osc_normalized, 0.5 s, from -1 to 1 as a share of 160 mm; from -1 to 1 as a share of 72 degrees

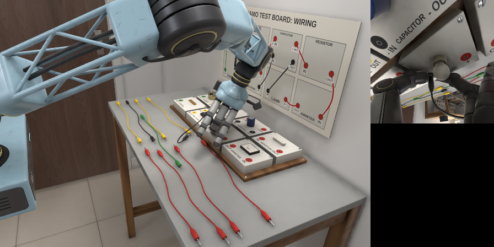R 734 67 48, -35 21 -91, -69 -72 10, 16, tips 0 -19 156, 30 122 160, 0 20 161, -30 125 157. Camera 241 -652 503, 42 79 -46, 89 -46 0

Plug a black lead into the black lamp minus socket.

[-0.006, 0.004, 0.136, 0.000, 0.000, 0.000, 0.58, 0.000, -0.007, 0.000, 0.000, 0.000, 0.000, 0.000, -0.024, -0.014, 0.000, 0.000, 0.000]
